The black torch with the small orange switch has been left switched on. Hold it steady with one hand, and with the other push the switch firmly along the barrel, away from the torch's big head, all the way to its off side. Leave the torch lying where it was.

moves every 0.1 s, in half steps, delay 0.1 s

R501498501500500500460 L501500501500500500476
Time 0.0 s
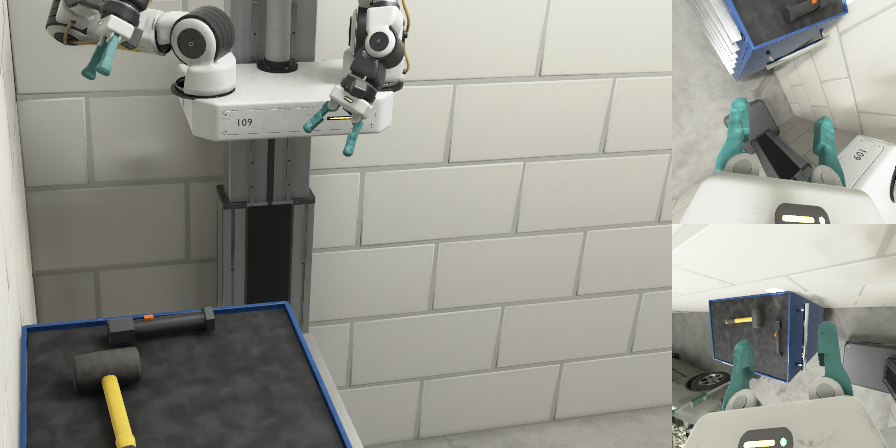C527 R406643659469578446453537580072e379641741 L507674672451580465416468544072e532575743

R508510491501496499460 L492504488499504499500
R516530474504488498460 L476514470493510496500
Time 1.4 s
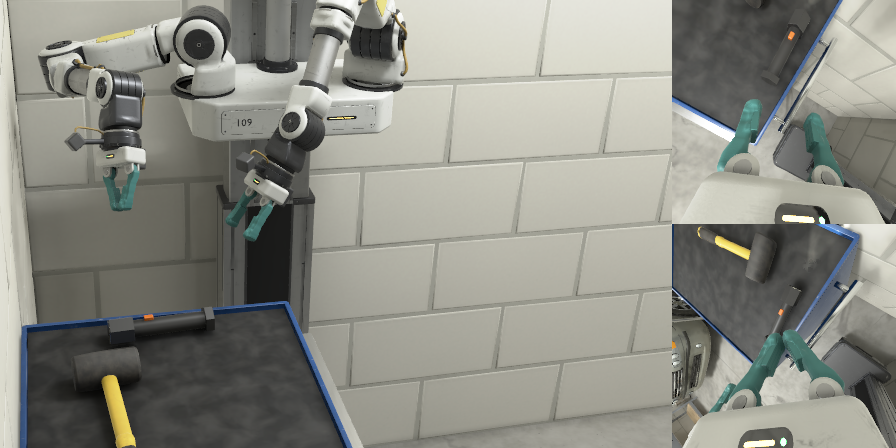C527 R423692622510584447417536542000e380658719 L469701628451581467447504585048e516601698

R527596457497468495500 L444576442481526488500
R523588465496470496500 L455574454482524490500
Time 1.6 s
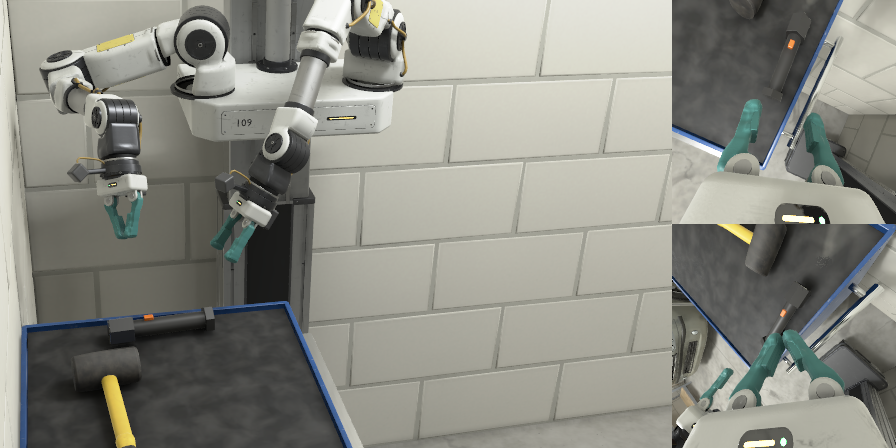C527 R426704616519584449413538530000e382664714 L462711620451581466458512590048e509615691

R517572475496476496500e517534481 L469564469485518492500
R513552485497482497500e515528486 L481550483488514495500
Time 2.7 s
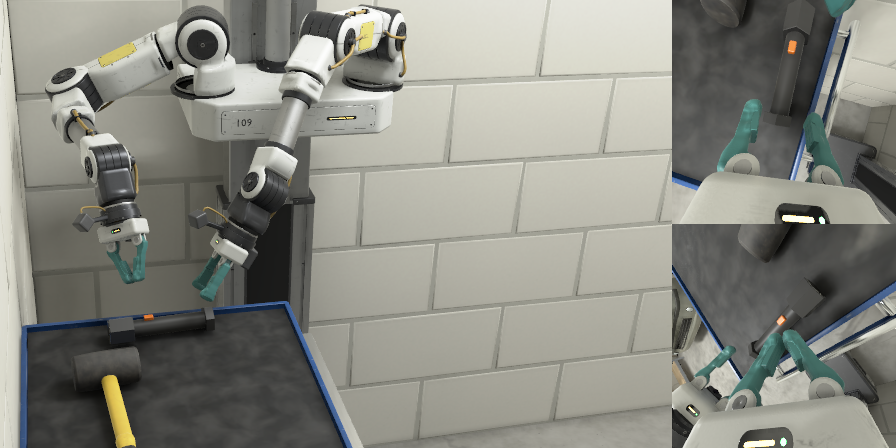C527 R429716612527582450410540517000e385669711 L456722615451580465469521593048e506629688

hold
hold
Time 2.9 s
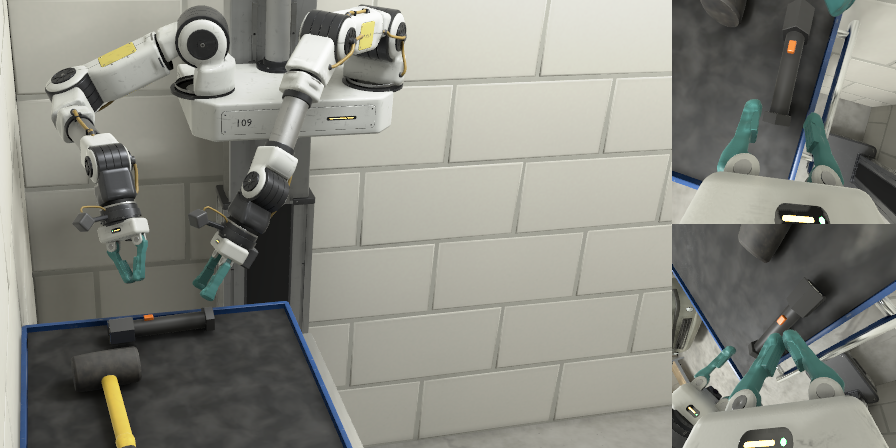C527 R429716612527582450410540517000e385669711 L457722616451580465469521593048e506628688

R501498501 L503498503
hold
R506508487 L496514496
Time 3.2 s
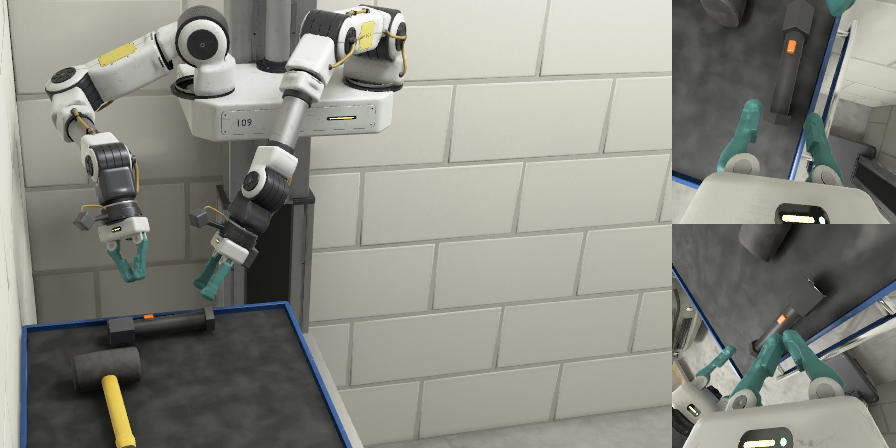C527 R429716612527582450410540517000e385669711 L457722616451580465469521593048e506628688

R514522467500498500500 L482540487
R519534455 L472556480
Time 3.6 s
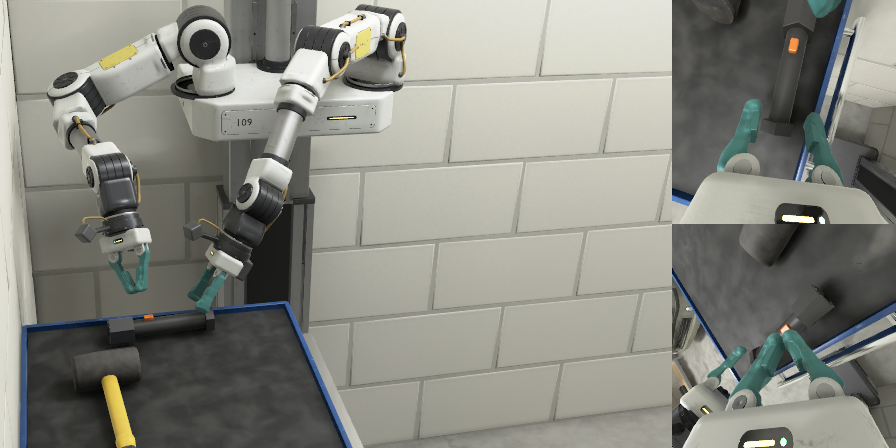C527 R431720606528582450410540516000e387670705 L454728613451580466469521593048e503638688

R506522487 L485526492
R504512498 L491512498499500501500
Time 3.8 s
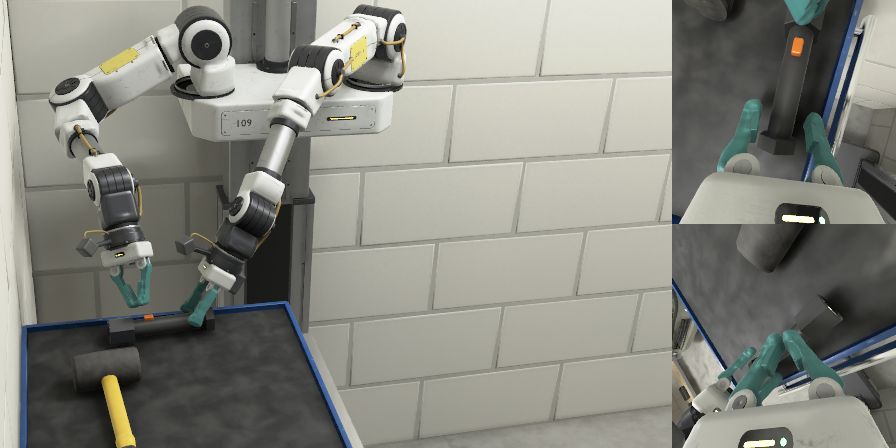C527 R432724603528582450410540516000e389671702 L451733611452581466468520593048e501646689

hold
hold
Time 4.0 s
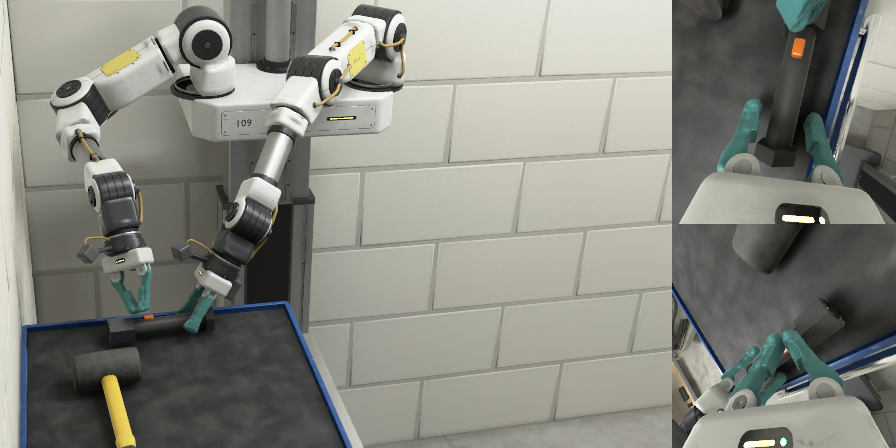C527 R432725602528582450410540516000e390672701 L450735610451580466468520593048e501650689

R501498501 L503498503500500500460
L503498503500500500460
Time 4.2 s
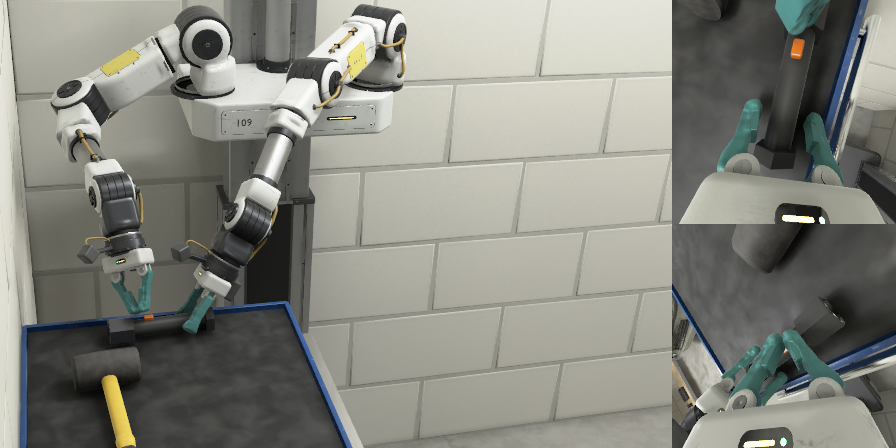C527 R432725602528582450410540516000e390672701 L450735610451580466468520593048e501651689

L502498504500500500460
L502496504499500501460
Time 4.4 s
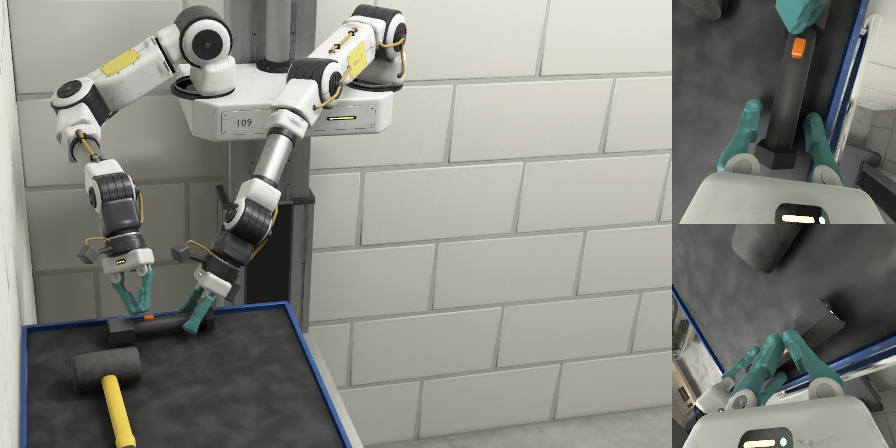C527 R432725602528582450410540516000e390672701 L450735610451580466468520593030e501651689

hold
hold
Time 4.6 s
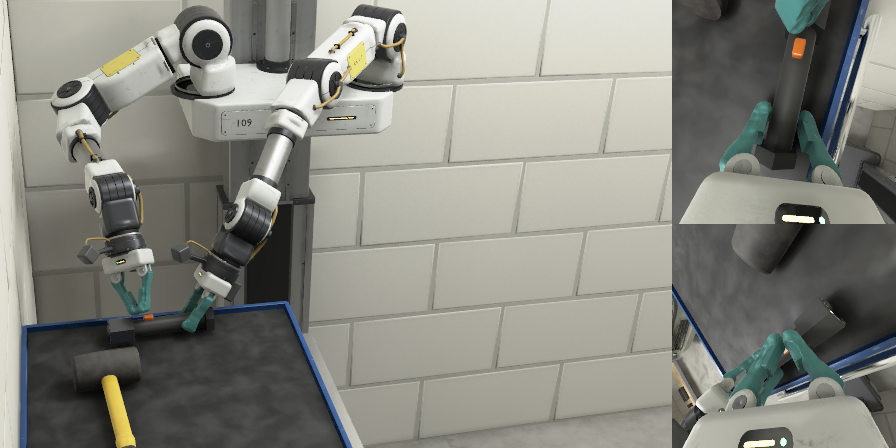C527 R432725602528582450410540516000e390672701 L450735610451580466468520593027e501651689

hold
hold
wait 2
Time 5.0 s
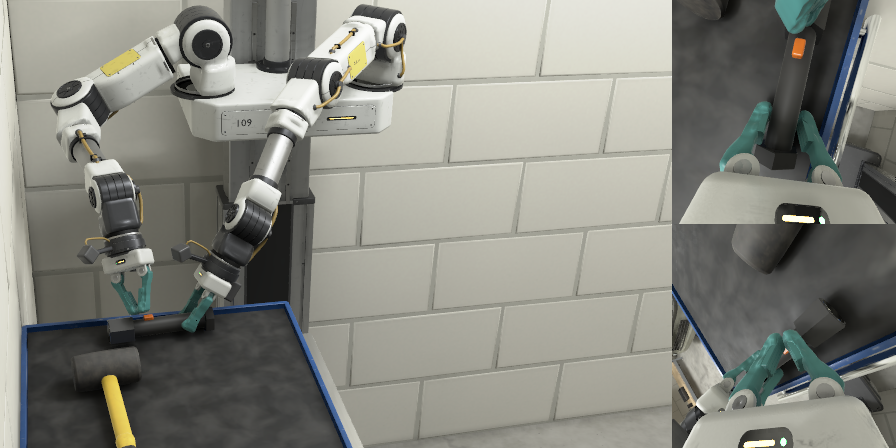C527 R432725602528582450410540516000e390672701 L450735610451580466468520593027e501651689

L502496504
L503494505
hold
L502496504500500500500
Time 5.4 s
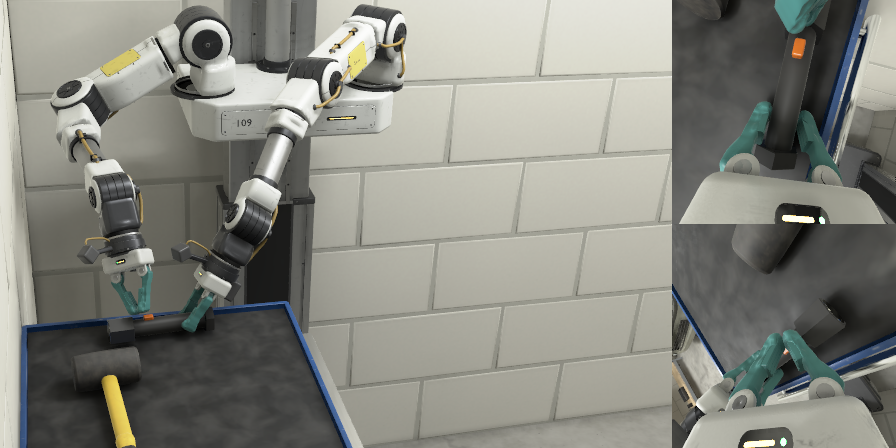C527 R432725602528582450410540516000e390672701 L450735610451580466468520593027e501650689

hold
hold
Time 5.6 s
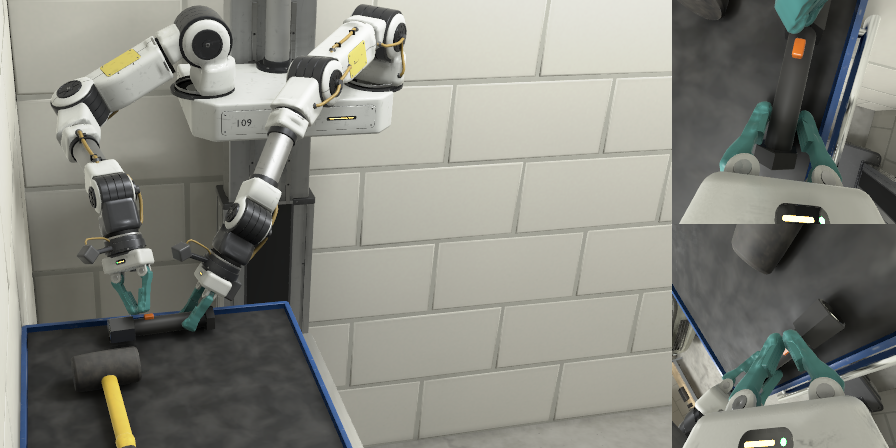C527 R432725602528582450410540516000e390672701 L450735610451580466468520593027e501650689

R502506504
R502514507
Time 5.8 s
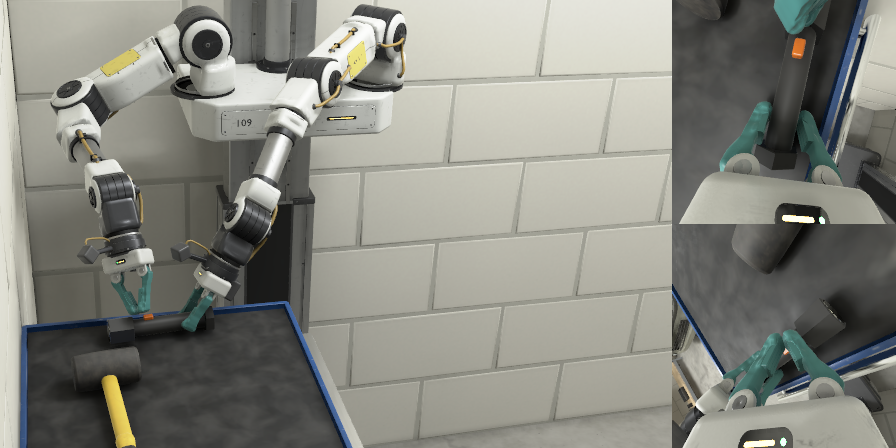C527 R432725602528582450410540516000e390672701 L450735610451580466468520593027e501650689

R502516507
R502510504
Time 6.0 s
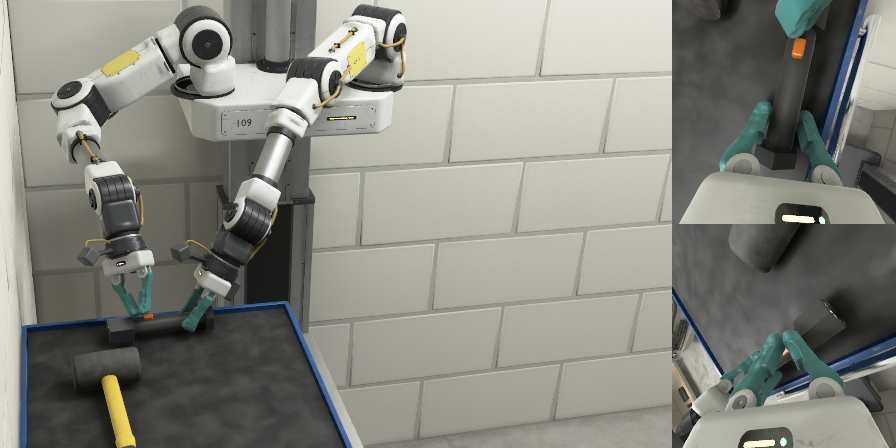C527 R432727602528582450410540516000e390673701 L450735610451580466468520593027e501650689

R507504504
R513502506
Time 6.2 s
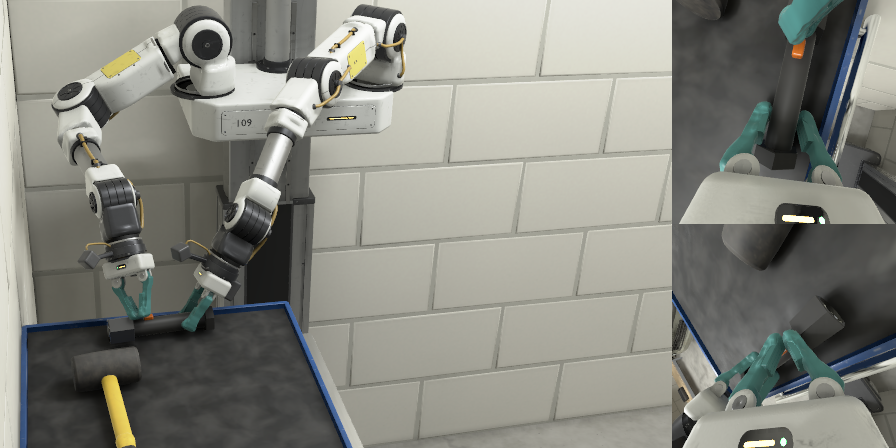C527 R432728603528582450410540516000e390673701 L450735610451580466468520593027e501651689

R517502508
R517504508
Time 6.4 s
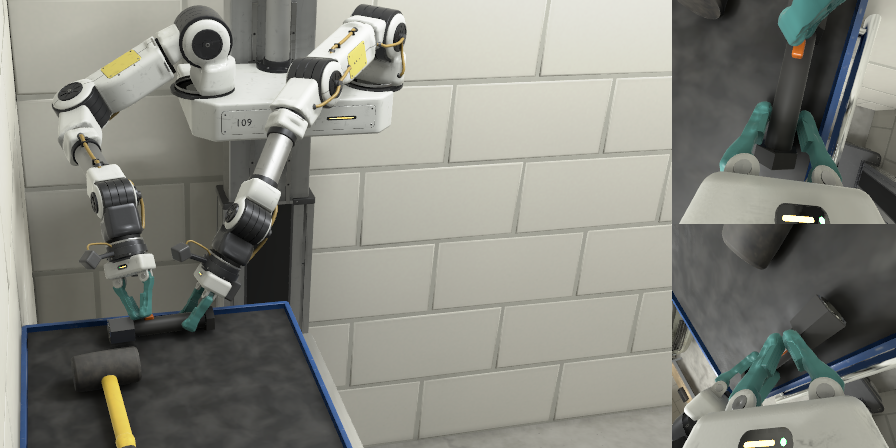C527 R433728603528582450410540517000e390673701 L450735610451580466468520593027e501651689

R522504509e507512501
R520504507
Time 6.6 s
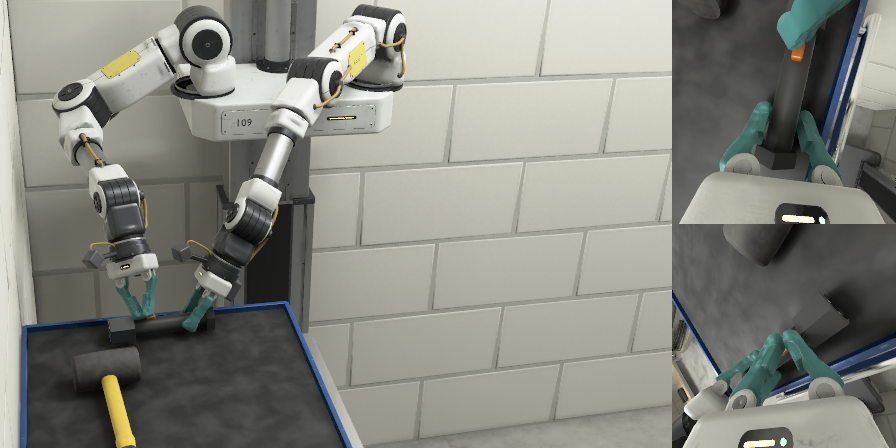C527 R434728603527582450410540517000e391674701 L450735610451580466468520593027e501651689

R516504506
hold
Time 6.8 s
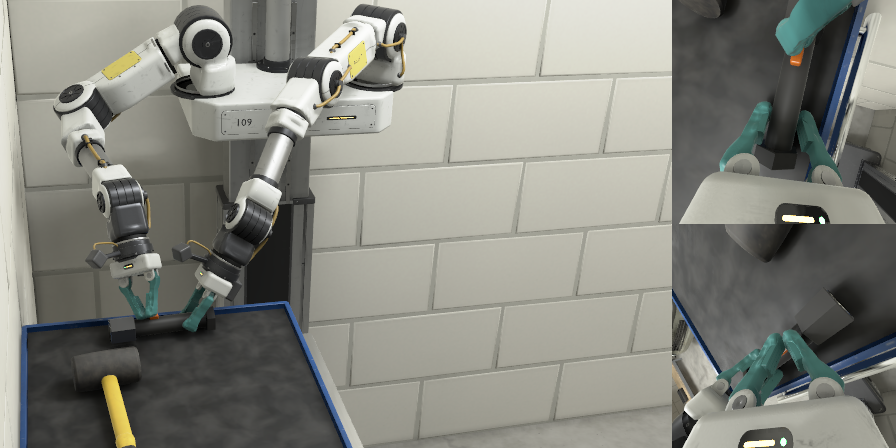C527 R435728603527582449410540517000e391674702 L450735611451580466468520593027e501650689

hold
R507496504
R502486504 L496494502499500501524
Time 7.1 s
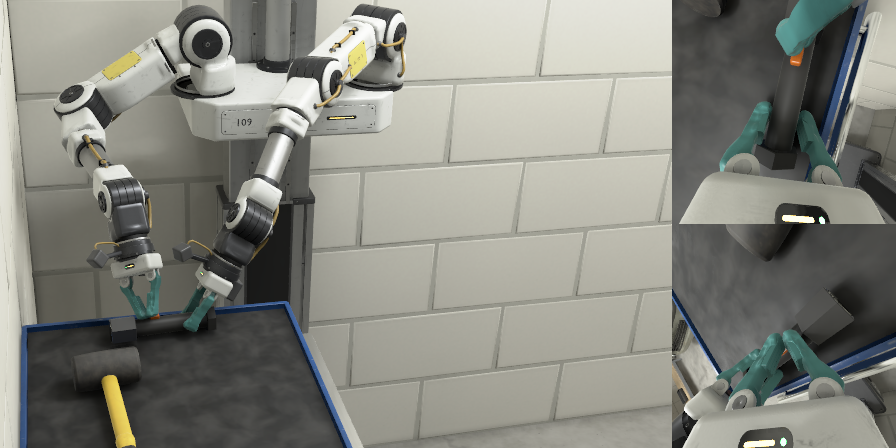C527 R435728604527582449410540517000e391674702 L450735611451580466468520593027e501650689

R500472506
R499458510499500499500
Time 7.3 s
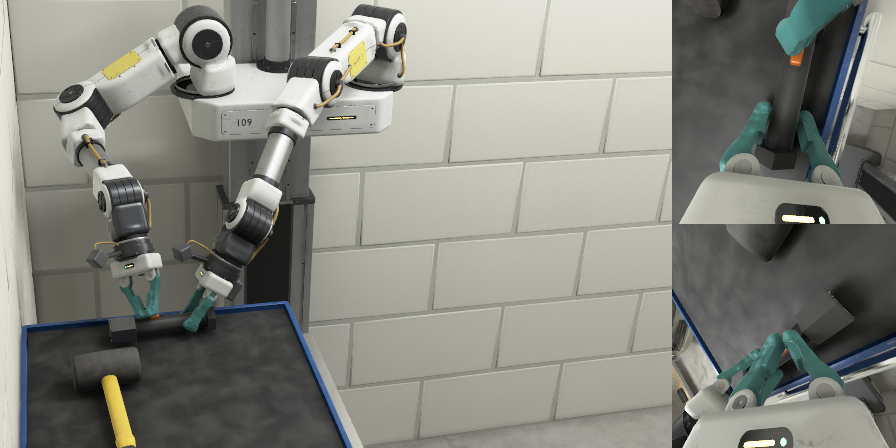C527 R435728603527582450410540517000e391674701 L450735610451580466469520593027e501650689

R497448516
R493446520
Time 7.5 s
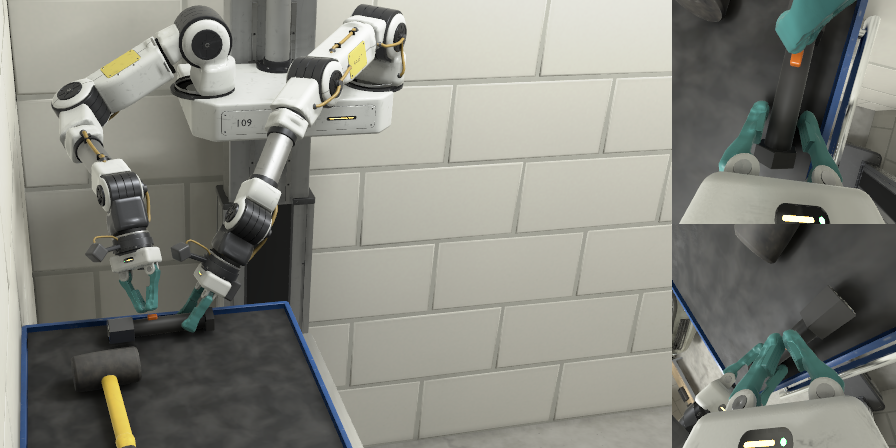C527 R435724604528582450410540516000e390673702 L450735610451580466468521593044e501650689

R491446522
R490448523 L506496505
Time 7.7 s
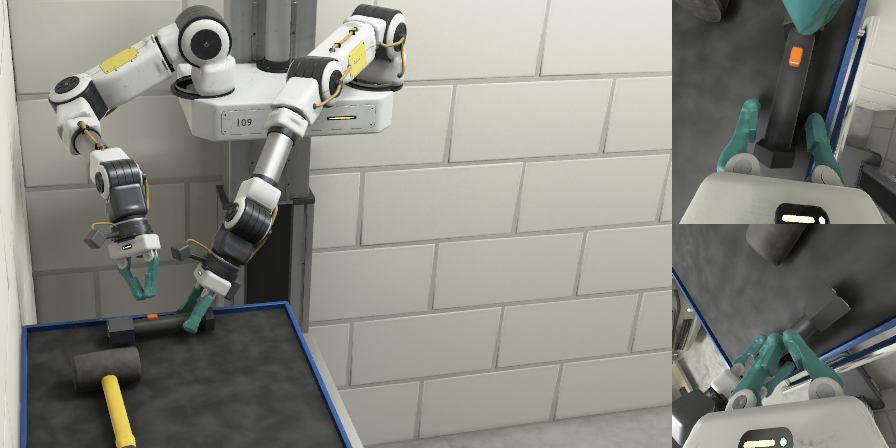C527 R434719606527582449410541516000e388671704 L450735610451580465468521593051e501650689

R489448525e486484519 L515484510
R487450529500500500540e486484522 L525466517501500499521
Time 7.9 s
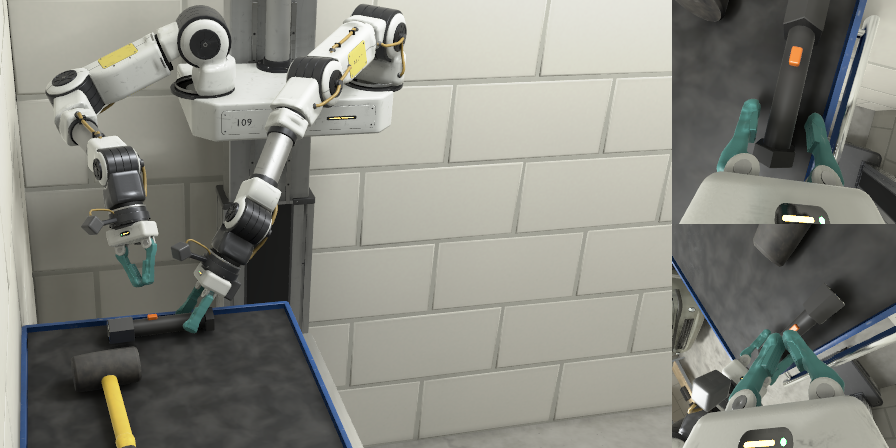C527 R433714608527582449410541516000e386668706 L450735610451580466468521593051e501650689

R487448529500500500540e487486523 L537440525
R486450531500500500540 L544420531
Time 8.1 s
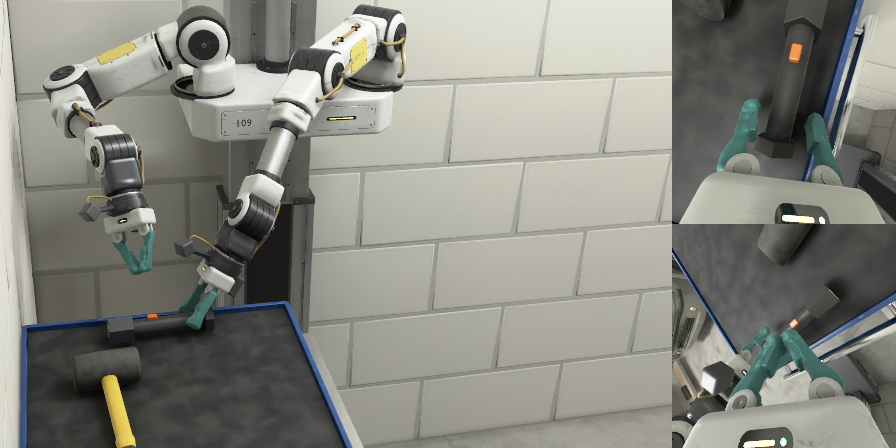C527 R432709610527581449410541516000e385667708 L452732612451580466468521593051e502644688

R486454528500500500540 L546408536
R489460528501500501540 L544406534
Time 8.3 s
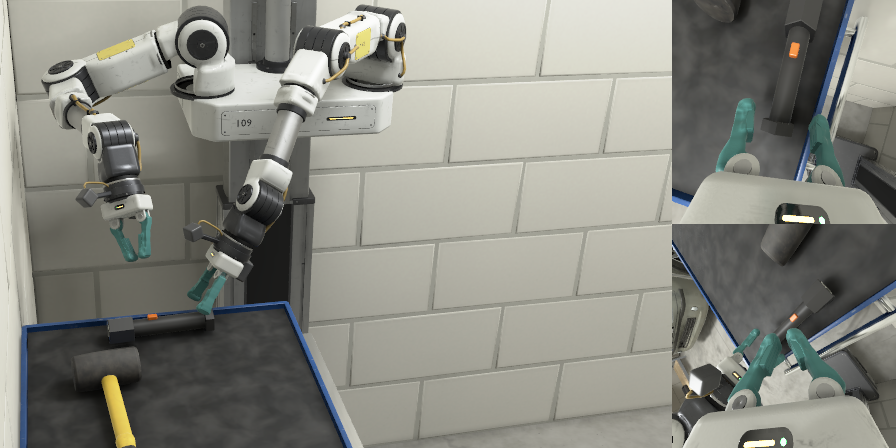C527 R430704613527581449410541516018e383665711 L456725614452580465468521593072e505633688

R491468522500500500532 L540414530
R492474517 L531428525e513430525
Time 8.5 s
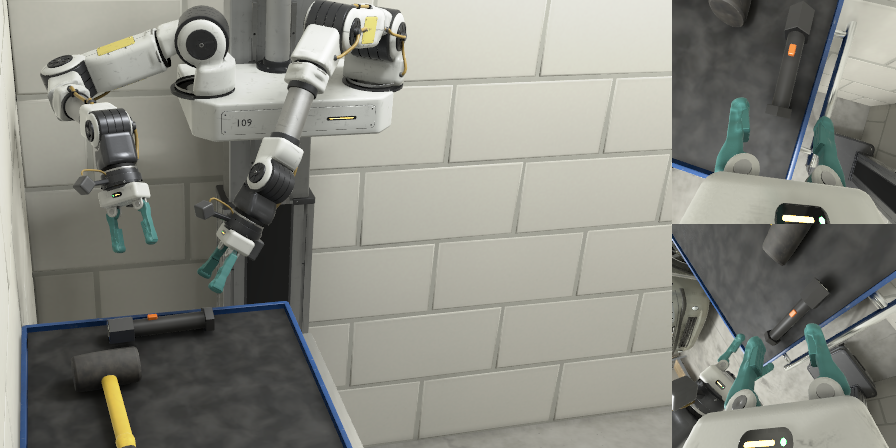C527 R429700616527582449410540517067e382663714 L461714618452580465468521593072e510617690

R496484510 L519456514e502460518
L507480507e498486509
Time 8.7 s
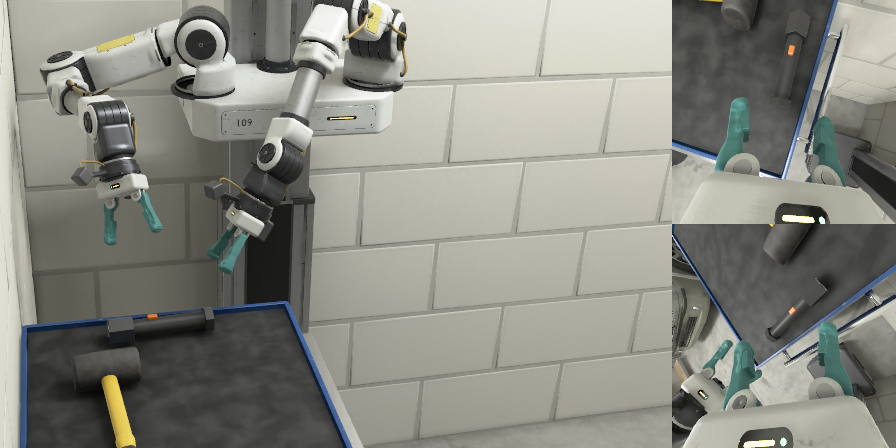C527 R428698617527581449410540517072e381662715 L463709620451580465468521593072e511614691

L503496503e499500501
Le497502500
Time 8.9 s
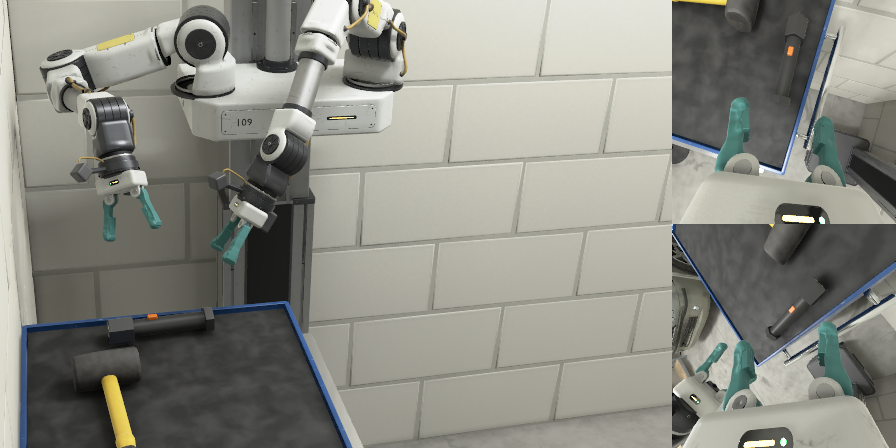C527 R428697618527581449410541517072e381662715 L464707620451580466468520593072e511612692

R502498504
hold
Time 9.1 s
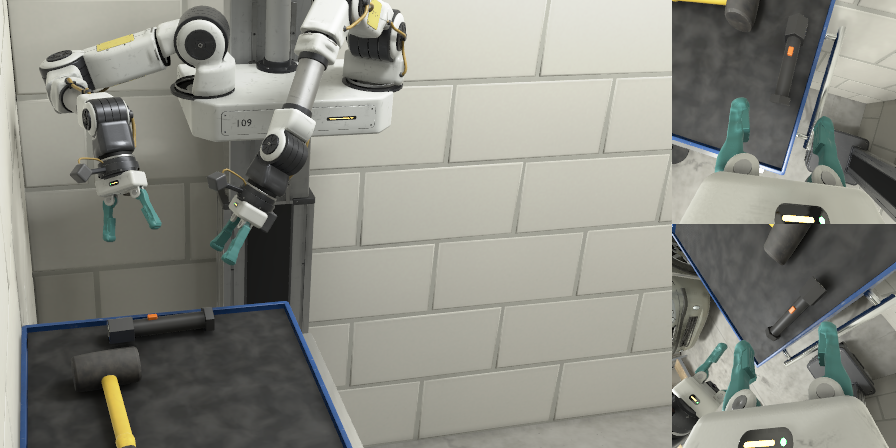C527 R428697617527582449410541517072e381662715 L464707620452581466468520593072e511612692

hold
hold
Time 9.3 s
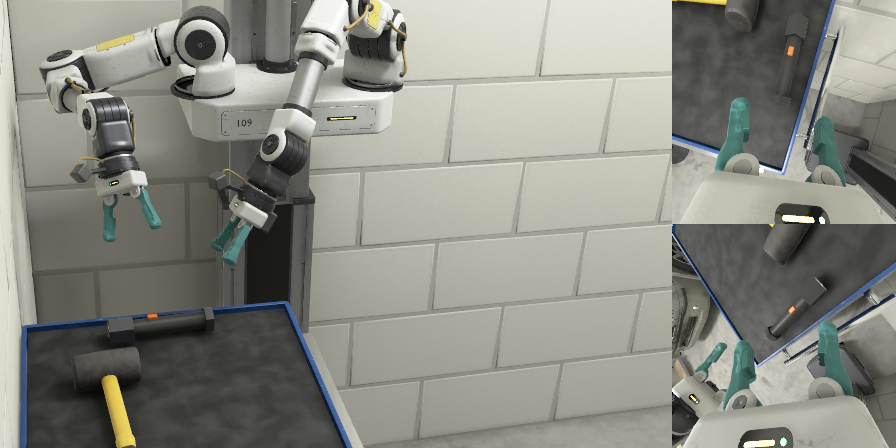C527 R428697618527582449410541517072e381662716 L464707620451581466469520593072e511612692

hold
hold
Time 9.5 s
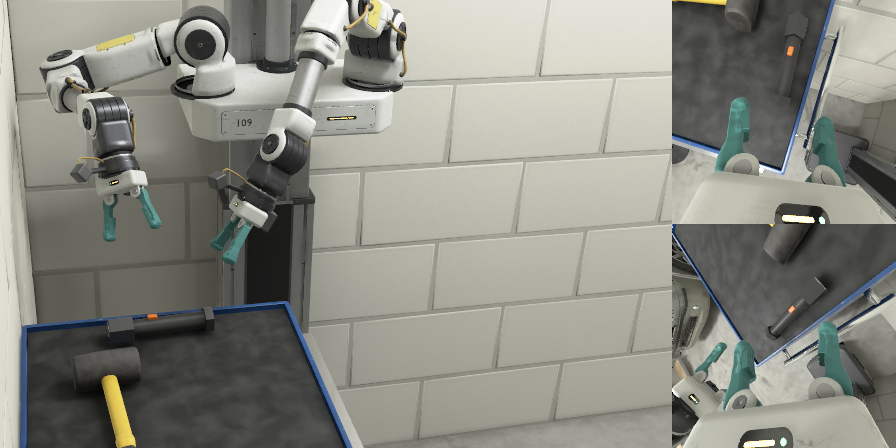C527 R428697618527582449410541517072e381662716 L464706620451581466469520593072e511612692

hold
hold
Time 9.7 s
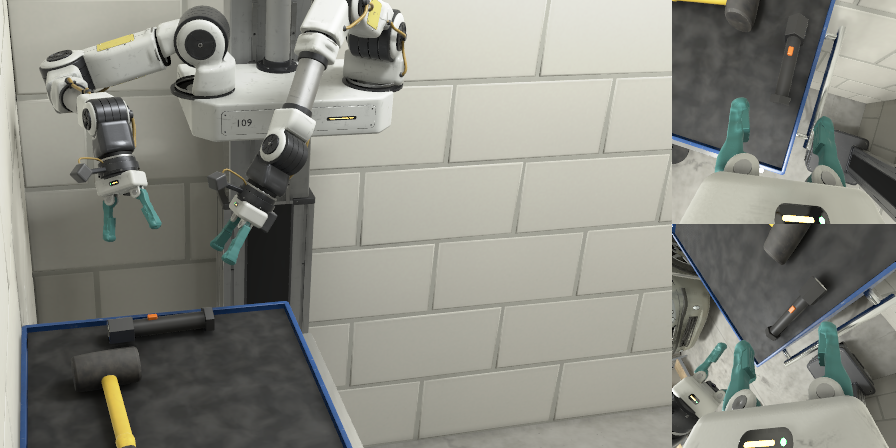C527 R428697618527582449410541517072e381662716 L464707620451581466469520593072e511612692

hold
hold
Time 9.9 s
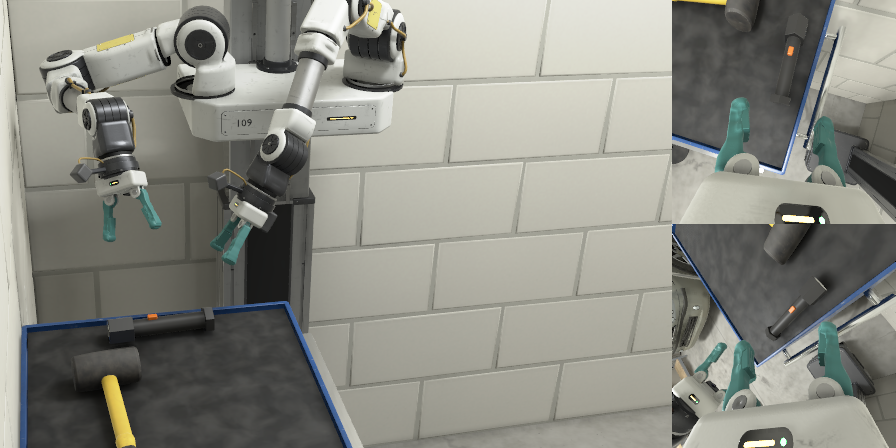C527 R428697618527582449410541517072e381662716 L464707620451581466469520593072e511612692

hold
hold
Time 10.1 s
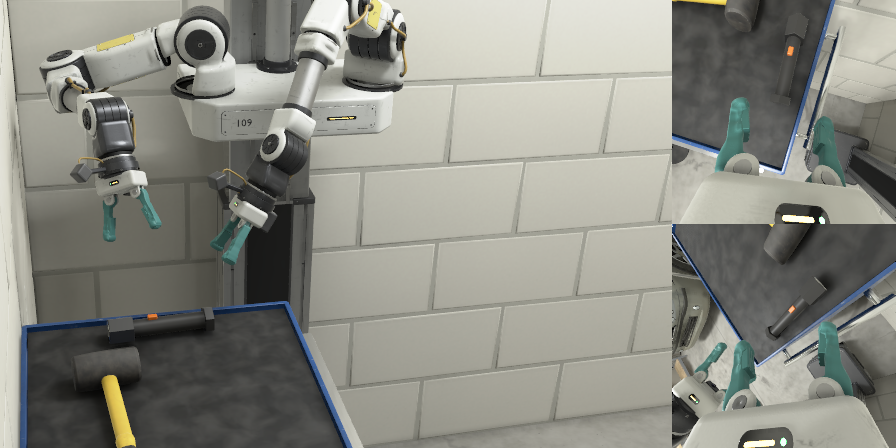C527 R428697618527582449410541517072e381662716 L464707620451581466469520593072e511612692

done
